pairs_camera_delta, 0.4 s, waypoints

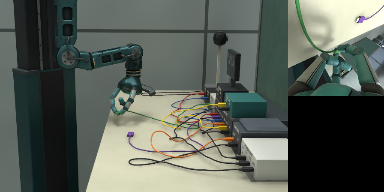R -91 61 1602, -33 87 -37, -38 -48 -79, 24, tips 0 29 107, 12 7 150, -16 9 152. Base. Camera 480, 1 -97 -23

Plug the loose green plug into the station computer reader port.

position x=+31 y=-25 z=+57 rotation rx=+0.5 ry=-29.0 rz=-6.2 grip=-15 thumb thumb_x=+0 thumb_y=+0 thumb_z=+0 index index_x=-14 index_y=-8 index_z=-8 middle middle_x=+15 middle_y=-9 middle_z=-9 | base forward=+0 left=+0 turn_left=+0.0
